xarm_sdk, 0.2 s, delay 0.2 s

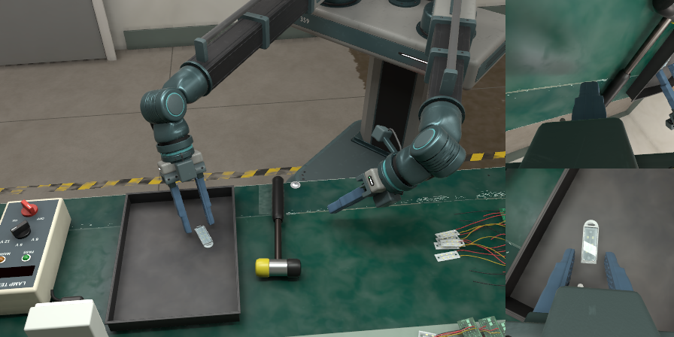R 869 75 23, 18 44 -88, 92 -39 0, 36. L 688 274 51, 23 -60 -76, 86 -24 45, 0. Camera 1289 630 789, -53 -51 -68, -66 75 -4
right.set_servo_cartesian([869.0, 75.0, 23.0, 180.0, -28.3, 67.1])
right.set_gripper_position(387)
left.set_servo_cartesian([688.2, 274.3, 51.1, 149.2, 27.4, 58.8])
left.set_gripper_position(0)

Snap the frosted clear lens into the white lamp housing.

right.set_servo_cartesian([868.4, 75.0, 70.4, 180.0, -28.4, 67.1])
left.set_servo_cartesian([688.1, 275.4, 100.4, 148.2, 28.1, 58.4])
